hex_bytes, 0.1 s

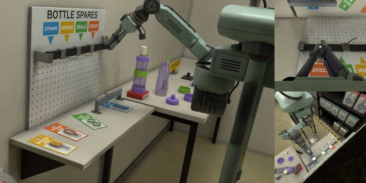R -84 200 1342, -59 76 25, -39 0 -92, 3. Base. Camera 508, 4 29 96, 99 -13 0

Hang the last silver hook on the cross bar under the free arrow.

80480A82E800800800FFD800800800
